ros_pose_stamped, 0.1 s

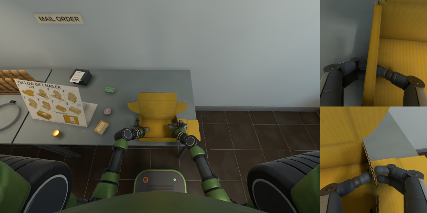R 473 -120 37, 77 -6 -63, -8 -100 0, 6, tips 0 -12 126, 12 10 128, -12 13 132. L 452 137 11, 54 6 -84, 1 -100 -7, 3, tips 0 9 128, 12 -11 129, -12 -11 129. Base. Head 0 60. Camera 96 -2 925, 50 0 -87, 0 -100 0
right_pose: {position: {x: 0.4732, y: -0.1204, z: 0.0370}, orientation: {x: 0.903, y: -0.035, z: 0.428, w: 0.019}}
right_gripper: {position: 0.0062}
right_thumb: {thumb_x: 0.0000, thumb_y: -0.0119, thumb_z: 0.1260}
right_index: {index_x: 0.0115, index_y: 0.0102, index_z: 0.1284}
right_middle: {middle_x: -0.0115, middle_y: 0.0127, middle_z: 0.1323}
left_pose: {position: {x: 0.4519, y: 0.1367, z: 0.0112}, orientation: {x: -0.960, y: 0.004, z: -0.279, w: 0.033}}
left_gripper: {position: 0.0031}
left_thumb: {thumb_x: 0.0000, thumb_y: 0.0093, thumb_z: 0.1275}
left_index: {index_x: 0.0115, index_y: -0.0110, index_z: 0.1295}
left_middle: {middle_x: -0.0115, middle_y: -0.0107, middle_z: 0.1291}
base: {forward: 0.0000, left: 0.0000, turn_left: 0.000}
head: {pan: -0.002, tilt: 1.048}

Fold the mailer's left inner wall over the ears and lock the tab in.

right_pose: {position: {x: 0.4735, y: -0.1198, z: 0.0617}, orientation: {x: 0.902, y: -0.035, z: 0.429, w: 0.019}}
right_gripper: {position: 0.0220}
right_thumb: {thumb_x: 0.0000, thumb_y: -0.0213, thumb_z: 0.1278}
right_index: {index_x: 0.0115, index_y: 0.0181, index_z: 0.1294}
right_middle: {middle_x: -0.0115, middle_y: 0.0206, middle_z: 0.1307}
left_pose: {position: {x: 0.4506, y: 0.1360, z: 0.0016}, orientation: {x: -0.952, y: 0.008, z: -0.303, w: 0.029}}
left_gripper: {position: 0.0000}
left_thumb: {thumb_x: 0.0000, thumb_y: -0.0085, thumb_z: 0.1135}
left_index: {index_x: 0.0115, index_y: 0.0038, index_z: 0.1205}
left_middle: {middle_x: -0.0115, middle_y: 0.0032, middle_z: 0.1213}
base: {forward: -0.0001, left: 0.0002, turn_left: 0.000}
